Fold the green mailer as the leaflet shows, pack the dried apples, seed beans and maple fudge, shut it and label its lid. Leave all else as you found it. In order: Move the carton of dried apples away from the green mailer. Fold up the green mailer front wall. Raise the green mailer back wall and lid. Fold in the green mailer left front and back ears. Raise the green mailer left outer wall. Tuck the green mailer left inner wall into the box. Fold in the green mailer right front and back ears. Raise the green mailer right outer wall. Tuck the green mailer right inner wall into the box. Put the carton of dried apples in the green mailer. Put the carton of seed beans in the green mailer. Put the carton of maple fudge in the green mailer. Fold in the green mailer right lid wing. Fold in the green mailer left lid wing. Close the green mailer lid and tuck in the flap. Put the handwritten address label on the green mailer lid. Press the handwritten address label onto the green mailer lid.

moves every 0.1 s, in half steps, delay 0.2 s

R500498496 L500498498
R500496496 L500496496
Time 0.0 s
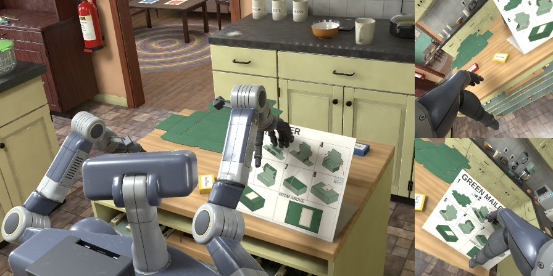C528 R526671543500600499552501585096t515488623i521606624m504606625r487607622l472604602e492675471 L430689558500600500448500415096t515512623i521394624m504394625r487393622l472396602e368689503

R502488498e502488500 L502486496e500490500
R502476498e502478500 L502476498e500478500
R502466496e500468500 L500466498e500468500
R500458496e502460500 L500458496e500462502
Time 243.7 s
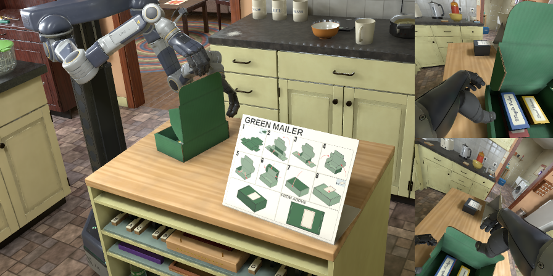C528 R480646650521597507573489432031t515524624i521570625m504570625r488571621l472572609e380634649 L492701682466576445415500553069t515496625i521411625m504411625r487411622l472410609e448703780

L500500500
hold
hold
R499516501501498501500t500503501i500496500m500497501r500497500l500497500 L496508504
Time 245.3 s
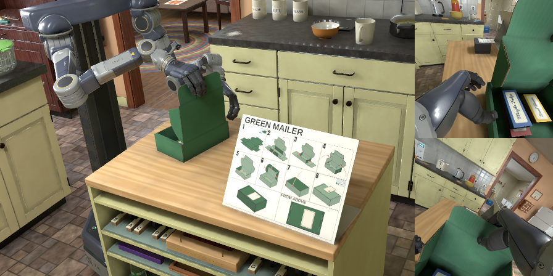C528 R479666651547587482565452441003t515536625i521554627m504553626r488555622l472556609e367655646 L492704683466576445415499552069t520495624i521411625m504411625r487411622l472410609e446704780

R497508503473500474500t506543473i498478487m501491494l501497499e475546512 Lt486498500
R499506501472500471500t506541474i498477487m501491495r501493497e476552519 Lt485498499
R500508500472500471500l502497499 Lt484498499
R500508500472502471500t506540475m500490495
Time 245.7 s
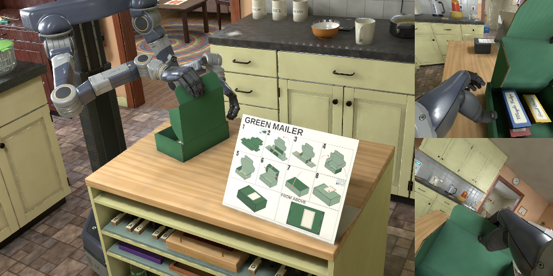C528 R478667651564568464552427455000t516540623i521552625m505551624r487550622l472551609e361667649 L492704683466576444415499552069t519495625i521411625m504411625r487411622l472410609e447704780

R501508499474502469500e484554529 Lt484497499
R503510497472502468500e488544527 Lt483498498
R506510494472502468500
R507512493474502469500 Lt483498498
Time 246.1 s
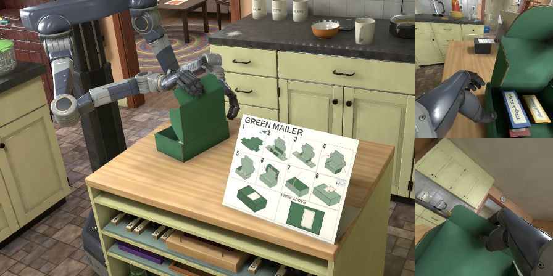C528 R478668651575545452536411473000t516540623i520552625m505551624r487549622l472551609e357677655 L492703683465576444414499552069t518495625i521411625m504411625r487411622l472410609e447704780

R508512491474502469500 Lt483497498
R510514490474500469500t505540475i499477488r502493497 Lt482497498
R510514490477500472500
R507510493484500482500
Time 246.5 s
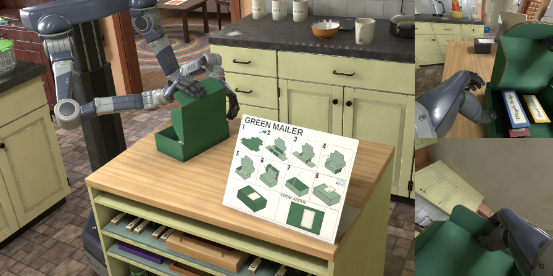C528 R479669650581521446518402490000t516540623i520552625m505551624r487549622l472551609e357681658 L492703683466576444414499552069t517495624i521411625m504411625r487411622l472410609e447704780

Lt482498498
hold
hold
R497494503516502510500t502522491i499488495m500495498r500496498l501499499e489502497 Lt481498498
